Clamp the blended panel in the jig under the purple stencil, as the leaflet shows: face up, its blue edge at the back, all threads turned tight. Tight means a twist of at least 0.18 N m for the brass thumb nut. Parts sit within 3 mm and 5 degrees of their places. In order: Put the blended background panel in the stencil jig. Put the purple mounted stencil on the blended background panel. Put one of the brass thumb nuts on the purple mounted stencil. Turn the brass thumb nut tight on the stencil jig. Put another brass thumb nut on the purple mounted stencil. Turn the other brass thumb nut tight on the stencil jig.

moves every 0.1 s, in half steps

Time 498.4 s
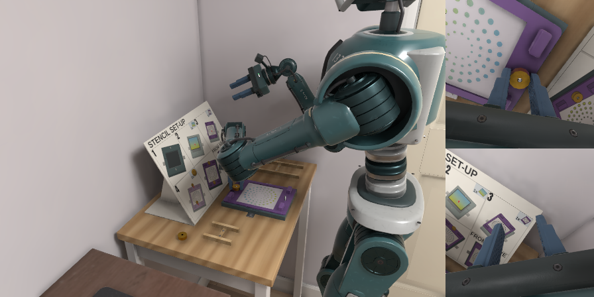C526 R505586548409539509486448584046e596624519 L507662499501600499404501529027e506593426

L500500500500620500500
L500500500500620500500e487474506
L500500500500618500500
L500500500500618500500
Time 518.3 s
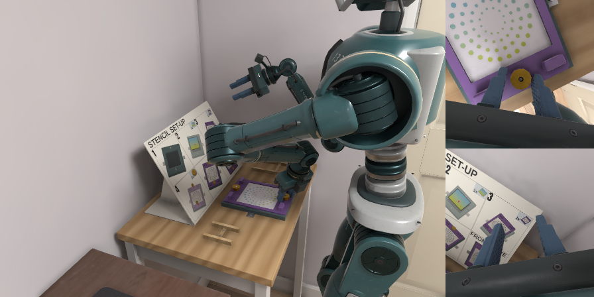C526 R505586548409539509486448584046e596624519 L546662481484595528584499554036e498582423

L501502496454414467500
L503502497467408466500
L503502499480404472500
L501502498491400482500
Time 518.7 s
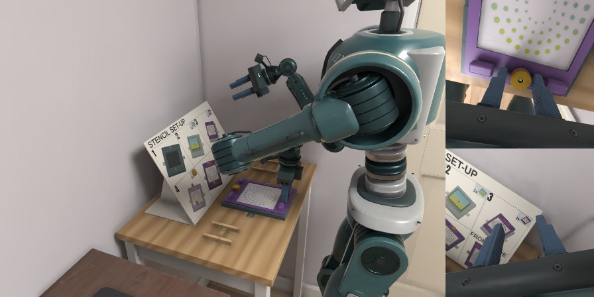C526 R505586548409539509486448584046e596624519 L547662481498600499529501596036e503589424

L500500500498398493500
L500500500501398498500
L497500501502396501500
L498500499502396501500
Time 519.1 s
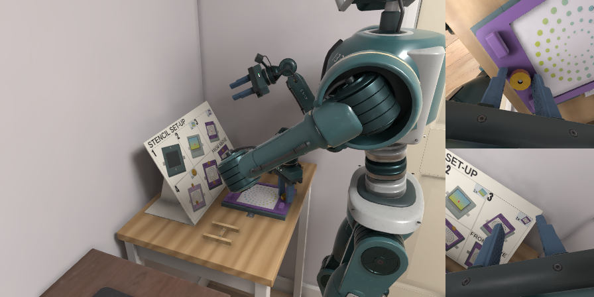C526 R505586548409539509486448584046e596624519 L547662481500600499453501588036e506597419

L500500500500396500500
L500502500500396500500
L500502500499396502500e526532486
L500500500499396502500
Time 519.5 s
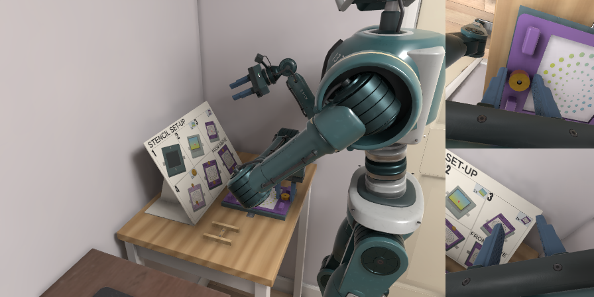C526 R505586548409539509486448584046e596624519 L547662481500600498404500529036e512605415

L499500502502396501500
L498500499502396501500
L498500499502396501500
L500500500500396500500
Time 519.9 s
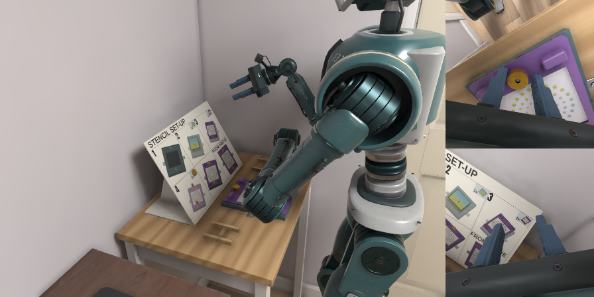C526 R505586548409539509486448584046e596624519 L547662481500600499407499462036e520613412

L500500500500396500500e543528492
L500500500501396503500
L499500502501396503500
L500500500502396501500
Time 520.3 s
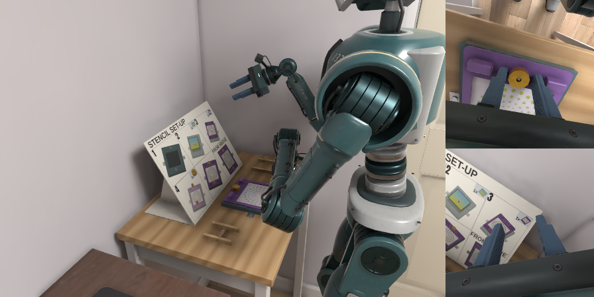C526 R505586548408539509486448584046e596624519 L547662481500600498471498404036e531619410

L498500499500406500500
L500500500500422500500e539516498
L500502500500446500500
L500502500502476501500
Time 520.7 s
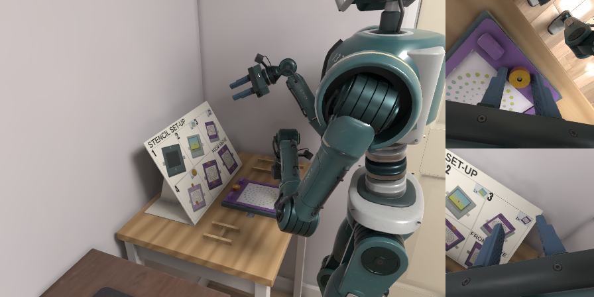C526 R505586548409539509486448584046e596624519 L547662481500600498521498402036e540623409

L500500500
hold
hold
L504498501500500500464
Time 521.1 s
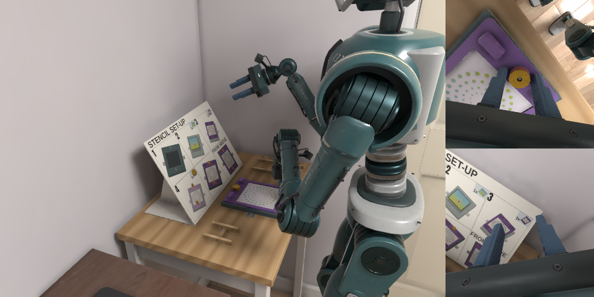C526 R505586548409539509486448584046e596624519 L547662481500600499521499402035e540623409

L508498503500508500500
L506500502498550499500
L506502500498596499500
L506502500498618499500
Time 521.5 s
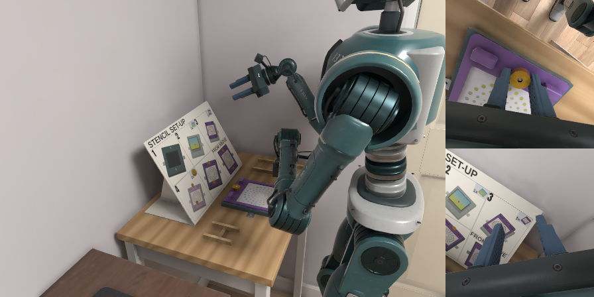C526 R505586548409539509486448584046e596624519 L547662481499600499475499403027e535621409

L506502500498622499500e433466511
L506500500498622499500
L505500498496622499500
L505500498496622499500
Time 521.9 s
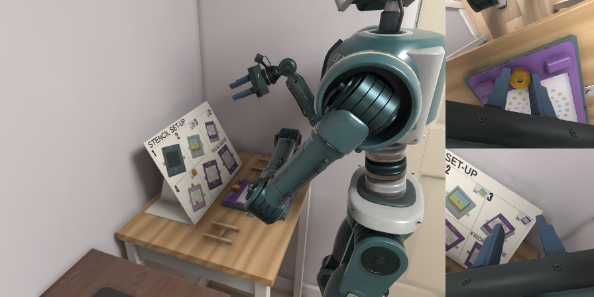C526 R505586548409539509486448584046e596624519 L547662481499600499409499459026e522614412

L505500498496622499500
L505500498498622499500
L505500498498622499500
L503500497498622499500
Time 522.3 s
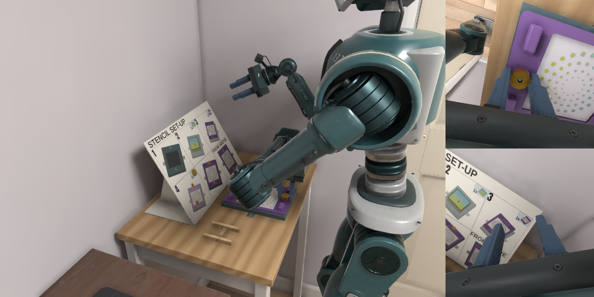C526 R505586548409539509486448584046e596624519 L547662481500600499411500546026e512605415

L503500497498622499500
L503500497497620501500e468452527
L503500499497620501500
L503500499498620499500
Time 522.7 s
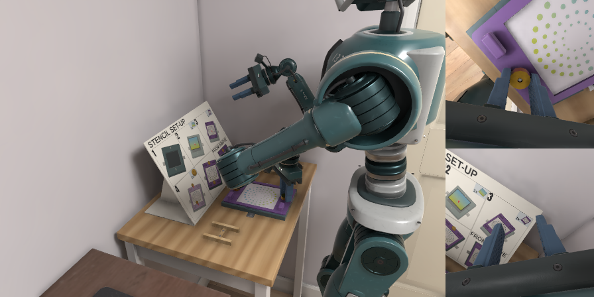C526 R505586548409539509486448584046e596624519 L547662481499600499482501598026e506595421

L503500499498620499500
L503500499498620499500
L503500499498620499500
L503500499498620499500
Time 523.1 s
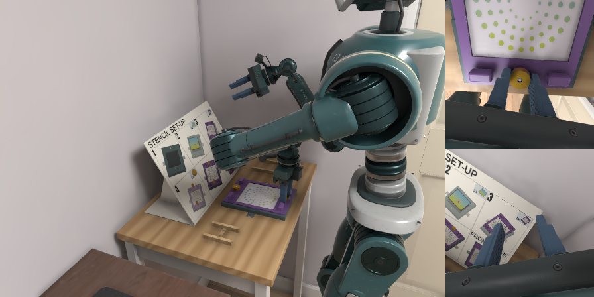C526 R505586548409539509486448584046e596624519 L547662481499600499565501576026e502586426

L502498501498620499500
L504498501498620499500
L504498501498620499500
L504498501499620497500
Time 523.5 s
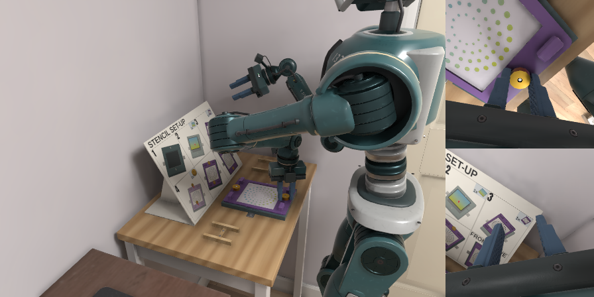C526 R505586548409539509486448584046e596624519 L547662481499600498600501496026e500578431

L506498502499612497500
L506498500501570498500
L506498500501526498500
hold
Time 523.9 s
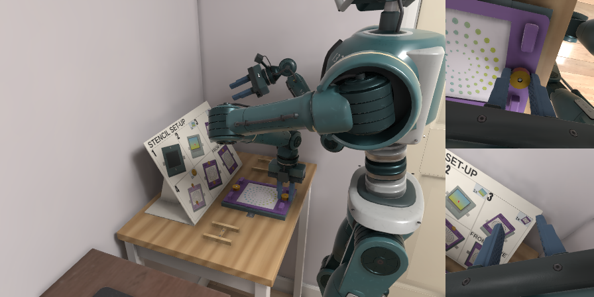C526 R505586548409539509486448584046e596624519 L546662481499600498589500455026e500573433

hold
L504500499501500498510
L502500501501490498500
L497500501500448500500
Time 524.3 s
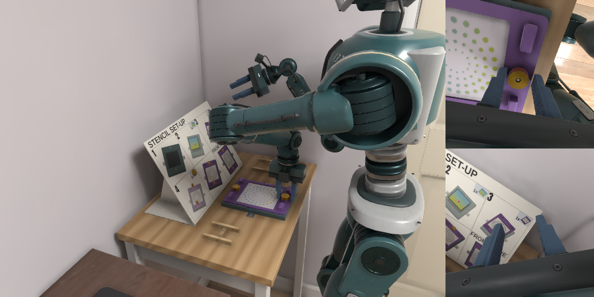C526 R505586548408539509486448584046e596624519 L547662481500600499592500461036e500574433

L497500501500404500500
L499500502502384501500
L498500499501380503500
L500500500500380500500
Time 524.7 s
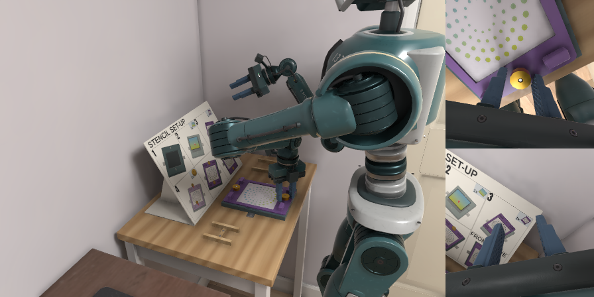C526 R505586548409539509486448584046e596624519 L547662481500600498590501544036e500581429

L500500500500382500500e507534479
L500500500499382502500
L499500502501380503500
L499502502502380501500
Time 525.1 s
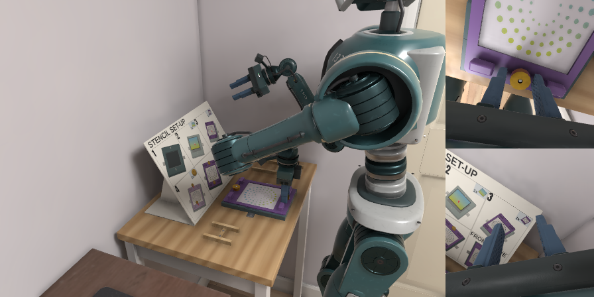C526 R505586548409539509486448584046e596624519 L547662481499600498532502595036e503589424

L500500500502380501500
L500500500500380500500
L502500501500380500500
L502500501500380500500
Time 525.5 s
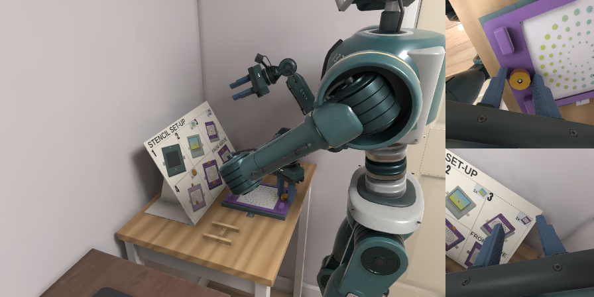C526 R505586548409539509486448584046e596624519 L547662481500600498437501577036e507598419

L500500500502382501500e527538482
L500500500501382503500
L500500500500380500500
L502500501500380500500
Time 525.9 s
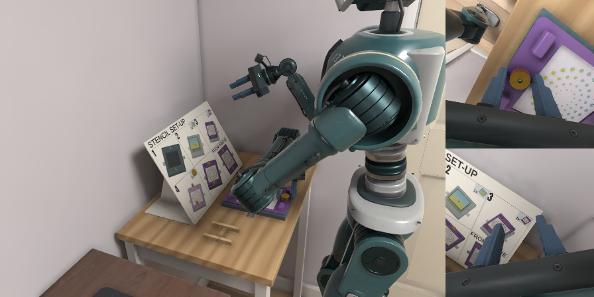C526 R505586548409539509486448584046e596624519 L547662481500600498400500499036e514607414

L500502500502380501500
L502500501502380501500
L500500500500382500500e549534487
L500500500499382502500
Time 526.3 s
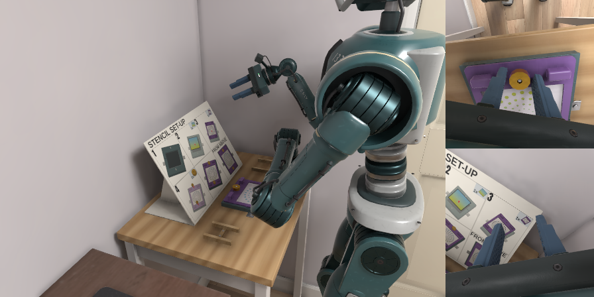C526 R505586548408539509486448584046e596624519 L547662481500600498439499421036e525616411

L502500501501380503500
L502500501502380501500e562530492
L500500500502390501500
L500500500500432500500
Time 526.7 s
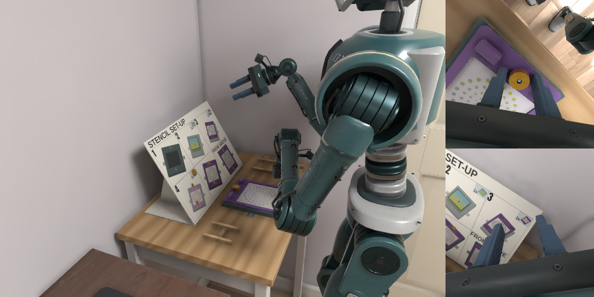C526 R505586548409539509486448584046e596624519 L548662481500600499517499401036e538622409

L500500500500476500500
L500500500
hold
hold
hold
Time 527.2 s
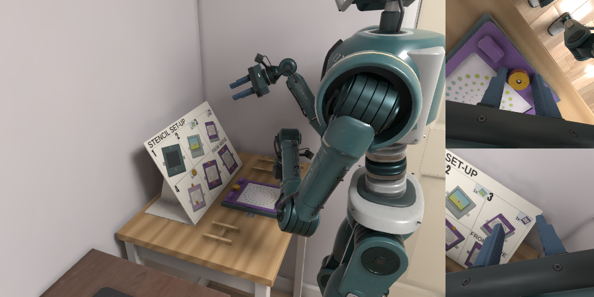C526 R505586548409539509486448584046e596624519 L548662481500600499521499402036e540623409

L500500500500500500464
hold
hold
hold
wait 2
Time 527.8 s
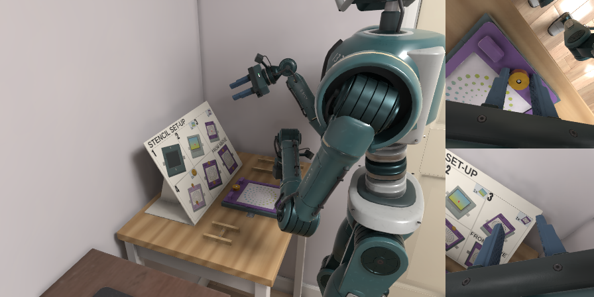C526 R505586548409539509486448584046e596624519 L548662481500600498521499402030e540623409

hold
hold
L501500498500526500500
L500500500500574500500
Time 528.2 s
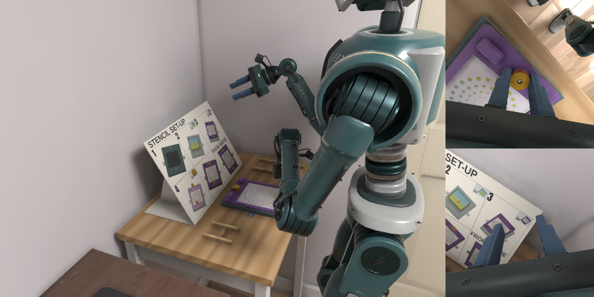C526 R505586548409539509486448584046e596624519 L548662481500600499506499400025e539623409

L500500500500610500500e434472507
L500500500499620502500
L500500500497620501500
L500500500498618499500
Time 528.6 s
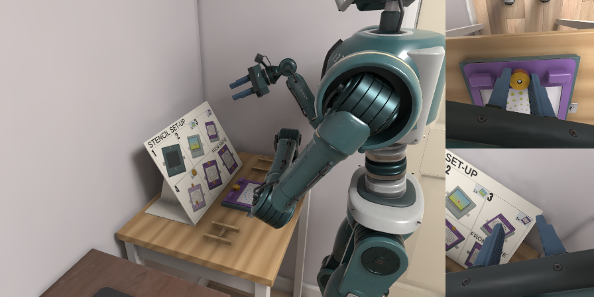C526 R505586548409539509486448584046e596624519 L547662481500600499426499432025e526616411

L500500500498618499500
L499500502497620501500e449456520
L499500502497620501500
L499500502498620499500
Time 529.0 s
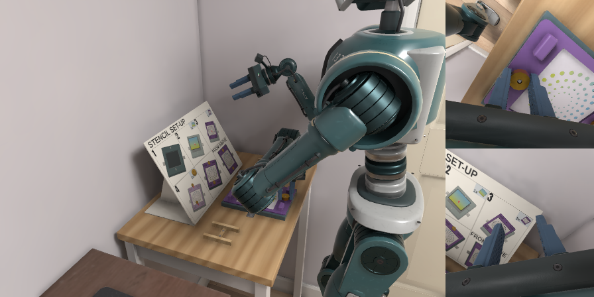C526 R505586548409539509486448584046e596624519 L547662481500600499401500515025e515607414

L501500503500620500500
L502500501500620500500
L502500501498620499500
L502500501498620499500
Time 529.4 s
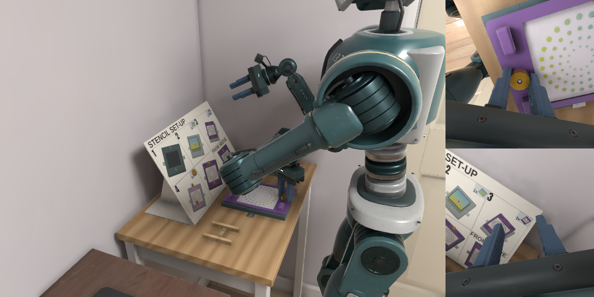C526 R505586548409539509486448584046e596624519 L547662481500600499451501587025e507598418

L502500501498620499500
L503500499498620499500
L503502499498620499500
L503502499498618499500
